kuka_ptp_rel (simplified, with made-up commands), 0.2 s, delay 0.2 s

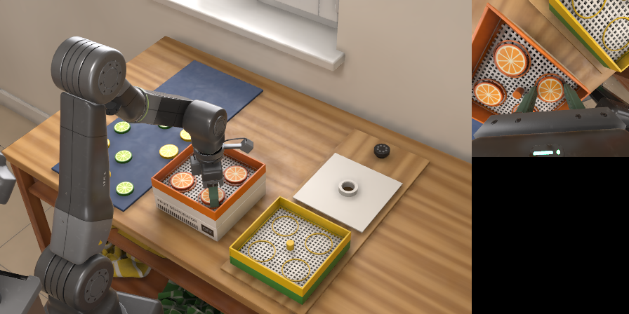R joints 15 28 102 0 50 50, 430 -168 98, 0 0 -100, -91 -41 0, 54. Torso joints 469. Base. Camera -714 -621 1352, 69 24 -68, 28 -96 -4

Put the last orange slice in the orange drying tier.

PTP_REL {A1 -0.08, A2 0.00, A3 0.07, A4 -0.01, A5 -0.07, A6 0.07}
GRIP(52.1)
